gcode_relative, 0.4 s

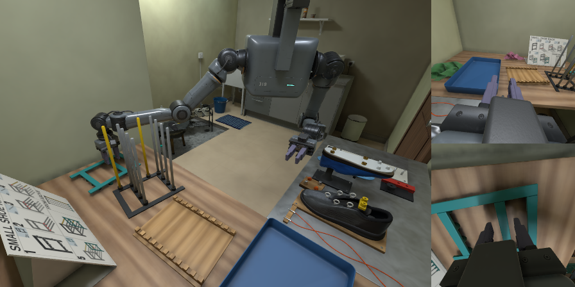R 262 -815 50, 0 0 -100, -85 53 0, 46. L 447 7 230, 78 -61 -14, -62 -78 -9, 26. Base. Camera 1069 -276 644, -86 -1 -51, -3 100 3

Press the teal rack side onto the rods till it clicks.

T1 G91 G1 X-1.3 Y0.2 Z-24.6
